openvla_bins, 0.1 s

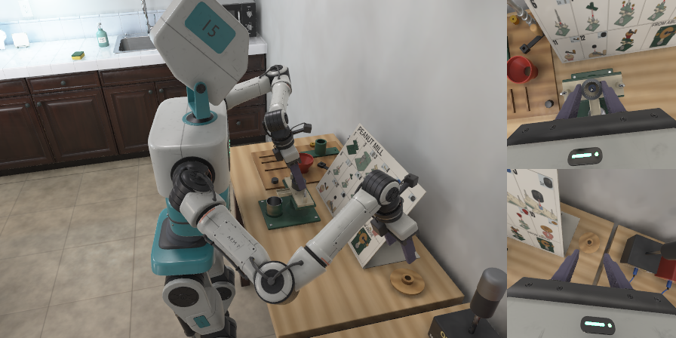R 377 204 1010, 41 64 65, 42 50 -76, 60. L 158 42 1358, 35 74 58, 21 54 -81, 48. Base. Camera 924, -3 -83 -56

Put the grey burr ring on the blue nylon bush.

128 128 128 128 128 128 120 128 129 129 128 128 128 75 128 128 128
